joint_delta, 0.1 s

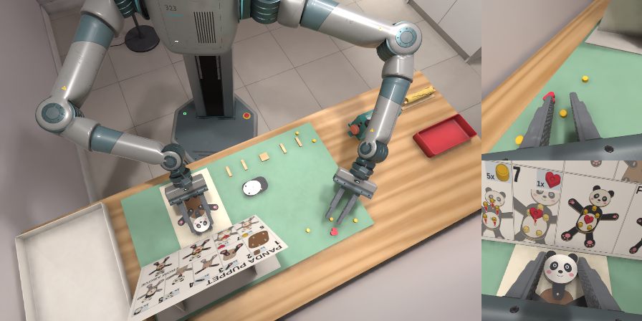R joints 78 20 -100 99 -150 57 74, 725 51 46, 65 32 -68, 44 -90 0, 56. L joints 83 76 -110 91 -54 13 -44, 686 505 53, 71 -36 -60, -44 -90 0, 30. Torso joints 681. Base. Camera 893 181 1005, -39 0 -92, -4 100 1

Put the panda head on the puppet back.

R488497499492488497503490 L502499498500498499502500 B500500500
